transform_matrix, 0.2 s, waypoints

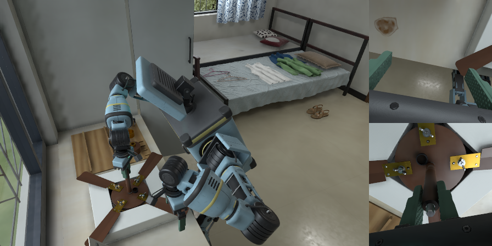R 433 50 208, 0 0 -100, 63 77 0, 21. L 333 400 305, -1 0 -100, 0 -100 0, 110. Base. Camera 530 932 1089, -33 -75 -58, -92 40 0
right matrix: -0.774 0.633 -0.002 0.433 0.633 0.774 -0.003 0.050 0.000 -0.004 -1.000 0.208; gripper: 0.021
left matrix: 1.000 -0.001 -0.005 0.333 -0.001 -1.000 -0.004 0.400 -0.005 0.004 -1.000 0.305; gripper: 0.110
base: 0.000 0.000 0.000

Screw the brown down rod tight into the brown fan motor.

right matrix: -0.468 0.884 0.000 0.433 0.883 0.468 -0.013 0.048 -0.012 -0.006 -1.000 0.206; gripper: 0.009
left matrix: 1.000 -0.001 -0.005 0.334 -0.001 -1.000 -0.003 0.400 -0.005 0.003 -1.000 0.305
